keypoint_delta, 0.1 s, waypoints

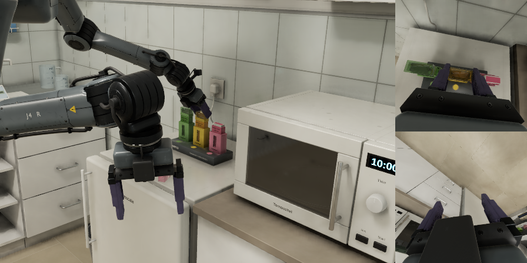R -75 363 663, 8 99 9, -99 9 -8, 94. L 29 444 1579, 45 79 43, 69 0 -72, 51. Base. Camera 615, 1 31 95, 100 -2 0

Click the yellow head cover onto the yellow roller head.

R500500500 L501490501492500507508500491 B500500500
